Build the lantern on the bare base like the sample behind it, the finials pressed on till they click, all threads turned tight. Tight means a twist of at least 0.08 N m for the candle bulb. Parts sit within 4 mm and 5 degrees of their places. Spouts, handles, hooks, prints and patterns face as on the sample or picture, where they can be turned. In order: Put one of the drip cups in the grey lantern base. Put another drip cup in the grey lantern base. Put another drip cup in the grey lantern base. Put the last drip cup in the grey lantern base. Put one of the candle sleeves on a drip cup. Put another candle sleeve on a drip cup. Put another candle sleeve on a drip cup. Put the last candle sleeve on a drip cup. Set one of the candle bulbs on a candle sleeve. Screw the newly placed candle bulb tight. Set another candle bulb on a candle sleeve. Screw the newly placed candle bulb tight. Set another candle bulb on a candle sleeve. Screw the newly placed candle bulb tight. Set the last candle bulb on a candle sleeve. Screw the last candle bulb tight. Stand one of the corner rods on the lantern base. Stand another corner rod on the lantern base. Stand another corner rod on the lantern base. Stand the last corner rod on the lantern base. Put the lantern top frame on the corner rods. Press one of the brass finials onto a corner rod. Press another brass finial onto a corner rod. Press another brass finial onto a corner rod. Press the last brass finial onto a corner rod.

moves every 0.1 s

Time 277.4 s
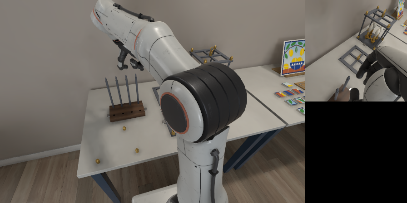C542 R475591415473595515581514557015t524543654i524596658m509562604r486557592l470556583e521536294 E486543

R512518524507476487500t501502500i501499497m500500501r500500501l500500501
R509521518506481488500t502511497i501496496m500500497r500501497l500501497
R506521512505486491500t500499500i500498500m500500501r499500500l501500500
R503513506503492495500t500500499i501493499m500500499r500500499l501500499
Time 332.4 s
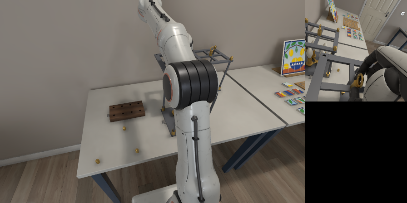C542 R540585426508598521599495486005t525547655i527582657m509564589r485561579l469560572e523546317 E486543

R522495445
R521502444
R518512447
R515518452
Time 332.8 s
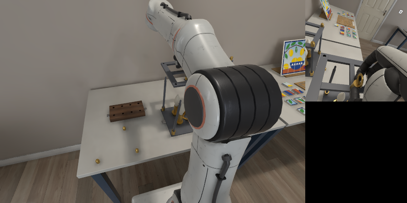C542 R548588404508597521599495486004t525547655i527582657m509564589r485561579l469560572e529535292 E486543

R510520464
R506517477
R503510489
R502503496499502500500
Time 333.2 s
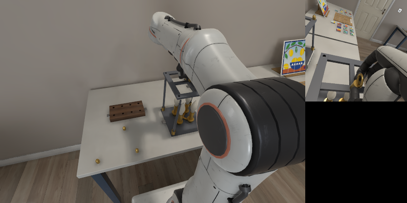C542 R550595395508598521599495486004t525547655i527582657m509564589r485561579l469560572e532533281 E486543

R501498499t503516493
hold
hold
hold
R500498499
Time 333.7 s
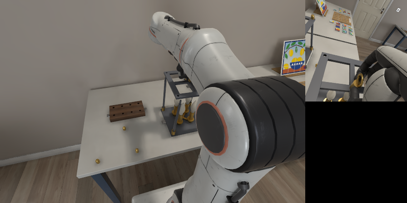C542 R550595395509598520599494485004t525547655i527582657m509564589r485561579l469560572e531533281 E486543

hold
R501498499
hold
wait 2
R500499499500498500500
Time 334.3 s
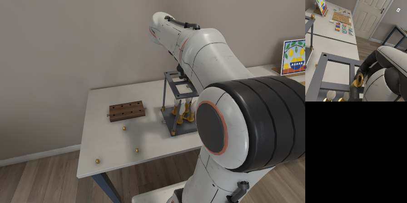C542 R550595395508598520599494485004t525547655i527582657m509564589r485561579l469560572e531533281 E486543

R500500498499497500500
R500500498499497500500
R501500498499497500500
hold
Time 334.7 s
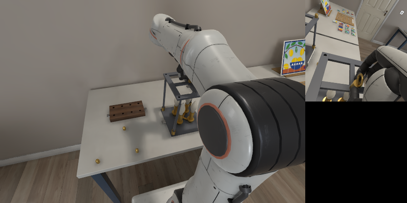C542 R550596395508598518599494490004t525547655i527582657m509564589r485561579l469560572e532533280 E486543

hold
hold
R500497500500500501500
hold
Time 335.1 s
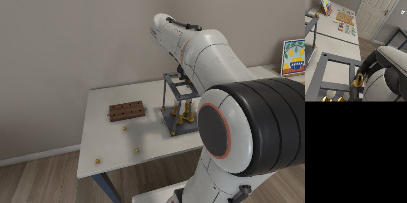C542 R550596395507598518599495490004t525547655i527582657m509564589r485561579l469560572e532533280 E486543

R501500499
R500504498
R500506499
R500506499
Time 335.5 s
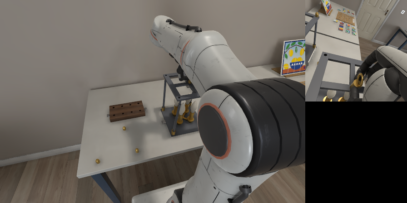C542 R551598395507598519599495490004t526547654i527582656m509564589r485561579l469560572e532533280 E486543

R500506499
R500506499500500501500
hold
hold
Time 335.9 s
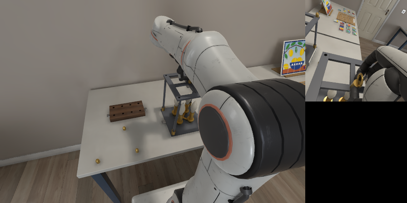C542 R551598396507598520599495490004t526547654i527582656m509564589r485561579l469560572e532533280 E486543

R500511502500499501500
R500515504500499502500
R498515502t501515494
R495513499499500501500
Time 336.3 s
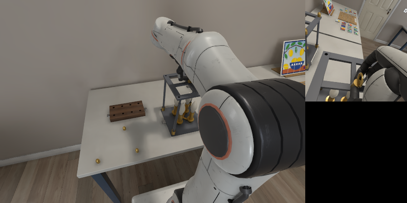C542 R550599397505598521600496491005t526547653i527582656m509564589r485561579l469560572e532533280 E486543

R495512496
R497512494
R499511494
R501511494
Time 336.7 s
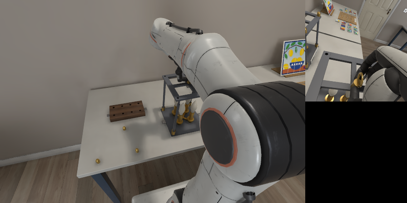C542 R549599395505598521600496491005t526547653i527582655m509564589r485561579l469560572e532533279 E486543

R503511495
R505511496
R505511498
R506511500
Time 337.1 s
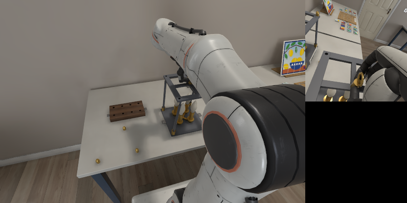C542 R551599394505598521600497491005t526547653i527582655m509564589r485561579l469560572e532533277 E486543

R505511502
R504510504
R503510505
R501510505
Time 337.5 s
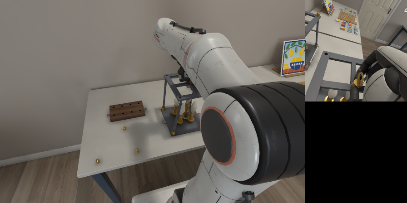C542 R552599396505598521600497491005t526546653i527581655m509564589r485561579l469560572e532533279 E486543

R499510504
R497510503
R497510499
R498509495
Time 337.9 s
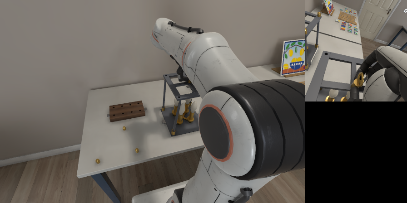C542 R551599396505598521600496491005t525546653i527581655m509564589r485561579l469560572e532533280 E486543

R500504495
R500499497
R500494499
R500490499
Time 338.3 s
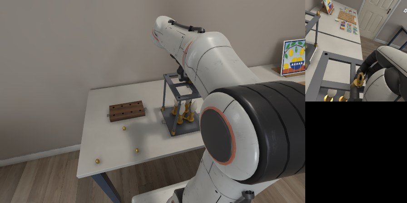C542 R550598395505598520600497491005t525547654i527582657m509564589r485561579l469560572e532533279 E486543

R500490499
R500494499
hold
hold
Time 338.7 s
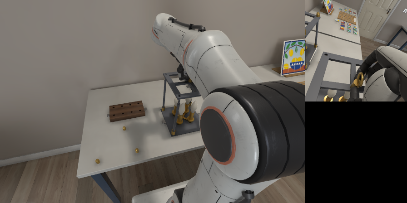C542 R550597395505598520600497491004t525547654i527582657m509564589r485561579l469560572e532533279 E486543

hold
hold
R501499499502499500500
R501501500503499500500
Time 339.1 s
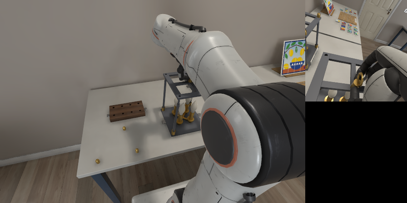C542 R550597395505598521600497492004t525547654i527582657m509564589r485561579l469560572e532533278 E486543

hold
Ri502484491
hold
hold
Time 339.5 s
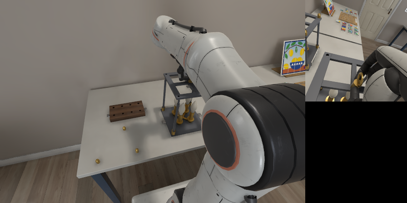C542 R550597395505597522600497492005t525547654i526582657m509564589r485561579l469560572e532533277 E486543

hold
R501498498501499499500
R501498498502499499500
hold
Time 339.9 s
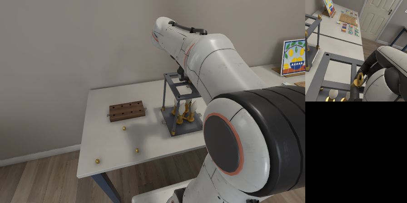C542 R551598395505597524600496493005t525547655i526582657m509564589r485561579l469560572e532533276 E486543

hold
hold
hold
hold
R501497499500498500500
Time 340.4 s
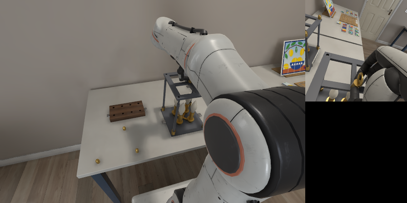C542 R551597395505597524600496493005t525547655i526582657m509564589r485561579l469560572e532533276 E486543

R501498500500497500500
R500501499
R500504499501499500500
R500505499
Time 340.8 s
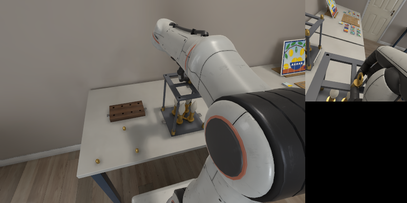C542 R551598395505597524600496495005t525547655i526582657m509564589r485561579l469560572e533533275 E486543

R500505499
R500502499
hold
hold
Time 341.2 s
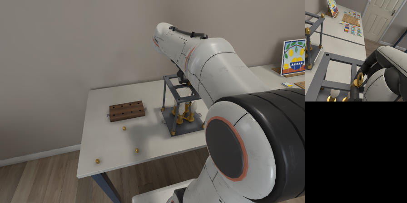C542 R550601396505597525600496496005t525547655i526582657m509564589r485561579l469560572e533533275 E486543

hold
hold
hold
R501501499500500501500
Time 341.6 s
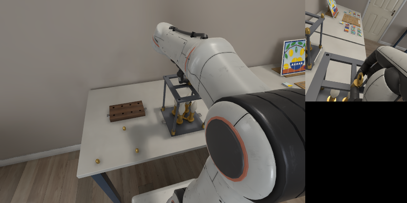C542 R551601396505597525600496496005t525547655i526582657m509564589r485561579l469560572e533533275 E486543

R501505499
R501507498
R500506499500501500500
R500503499
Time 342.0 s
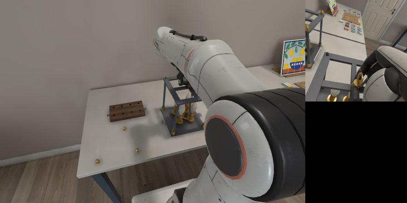C542 R551605395504597524600497495005t525547655i526582657m509564589r485561579l469560572e533533275 E486543

Rt501515493
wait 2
R500500499t500512495i502488493
Rt500504499i501496498
Rt500499500i500501500
Rt500498500i500501500
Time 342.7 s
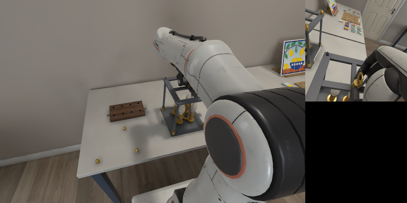C542 R551605395504597524600497495007t525545655i525583657m509564589r485561579l469560572e533533275 E486543

Rt500498500i500501500
Rt500498500i499502500
Rt500495500i499507499m500499502r500499502l500499502
Rt499490500i498513499m500499508l500500504
Rt498488502i498515500m500499508r500497508l500498504
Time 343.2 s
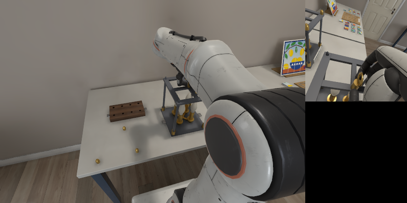C542 R551605395504597524600497495016t524539655i525591656m509562592r486560581l468559574e533533275 E486543

Rt499493501i499510500m500500509r500498505l501497508
Rt500498499m499500508r501496506l501498505
Rm499500507r501498505l501500504
Rt500500499l501500502
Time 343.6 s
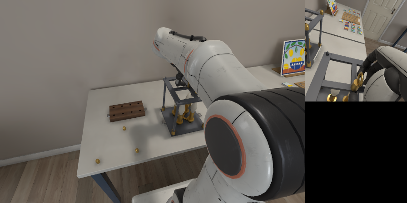C542 R551605395504597524600497495027t523533655i523601656m509562603r486556588l469556581e533533275 E486543

Rr500500503l500500502
R501497500r499501502l500499502
R501487500r499501502
R500476500r500501502l501499501
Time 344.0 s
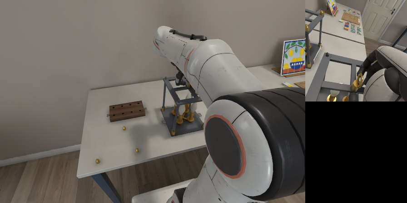C542 R551603395504597524600497495028t523532654i524601656m508562605r486556592l469556584e533533275 E486543

R500468499l501499501
R500469499
R501481500
hold
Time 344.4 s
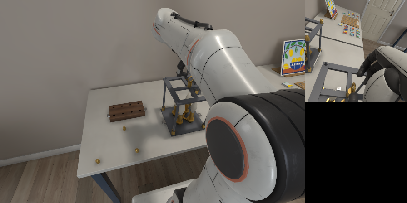C542 R551591395504597524600497495028t523532654i524601656m508562605r486557594l470555585e533533275 E486543

hold
R500500499
R498498499t500505500i500497500
R490491497t501507500i501495500
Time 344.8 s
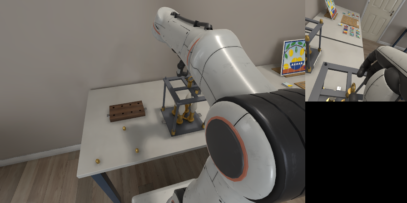C542 R550591395504597524600497495027t523533654i524600656m508562605r486557594l470555585e533533275 E486543

R478485495
R461487492i501495500
R447497489499498500500t500502500i500496500
R442512487498492500500
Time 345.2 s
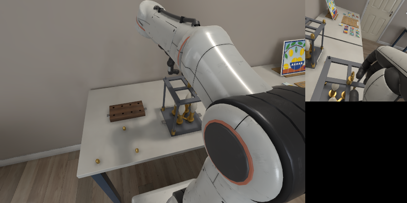C542 R535587392505597524600496496017t524540654i525594656m508562605r486557594l470555585e532533276 E486543

R444524487497486500500t500499500
R450534487496479500500t500504498i501493498m500500497r499501497l500501498
R454540488495473500500t500499500i500499500m500500501r499500500l500501500
R457545488495469500500t501505498i501495498m500500499r500500498l500500498
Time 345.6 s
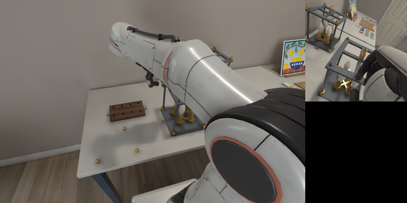C542 R512600387501598520597494525013t524542653i525590656m508562603r486557592l470556583e533533273 E486543

R459547489494467499500t500499501i499503501m500500502r500500502l501499501
R460548488495465498500
R460549489495465498500
R459549488496466498500
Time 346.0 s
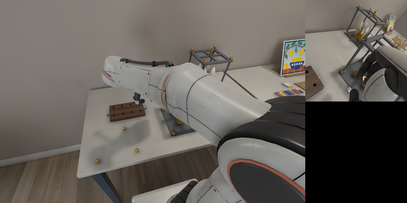C542 R494621382498599510572494569015t524541654i524593656m509562605r486557594l470555584e535533270 E486543

R459547488497468497500
R457547487498470497500
R457547488499474498500
R460547489499482499500
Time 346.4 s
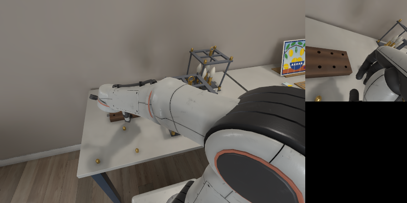C542 R476642377501600506536494593015t524541654i524593656m509562605r486557594l470555584e532533274 E486543

R466546490499490501500
R476540492500495502500
R488531495
R496517498
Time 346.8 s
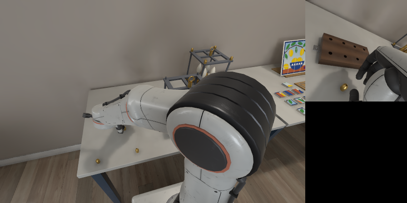C542 R465659374501600505527494596015t524541654i524593656m509562605r486557594l470555584e522534283 E486543

hold
hold
hold
hold
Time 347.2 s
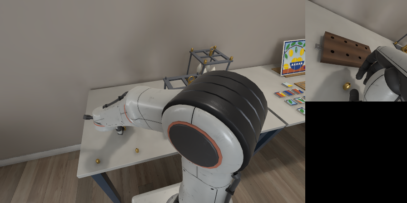C542 R465660374500600505527495596015t524541654i524593657m509562605r486557594l470555584e522534283 E486543

hold
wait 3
R497507504
R494514508
R495518507500500499500
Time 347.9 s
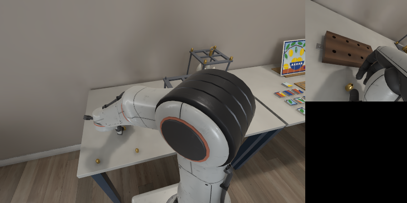C542 R463662375500600505527495596015t524541654i524593657m509562605r486557594l470555584e519535286 E486543

R499516502
R501510499
hold
hold
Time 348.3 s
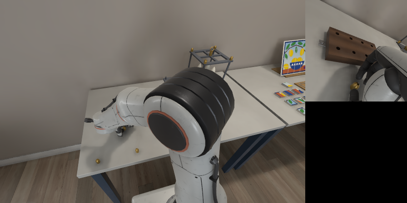C542 R463668376501600505527495596015t524541654i524593657m509562605r486557594l470555584e515536289 E486543

hold
R501500500t500506500i500495500
hold
R501500500i501495500
